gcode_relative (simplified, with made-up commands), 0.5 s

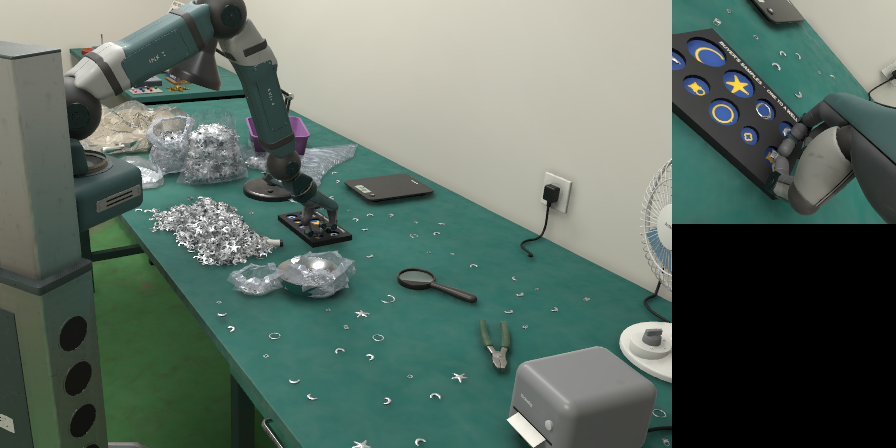R 559 -259 15, 0 0 -100, 88 -48 0, 0, tips 18 36 106, 19 53 108, 6 44 68. Base. Camera -850 -986 715, 83 40 -39, 45 -89 5

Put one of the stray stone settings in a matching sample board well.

G91 G1 X-0.8 Y-0.5 Z-3.1
M100 (thumb) -0.1 -2.7 0.6
M100 (index) -0.3 2.2 0.5
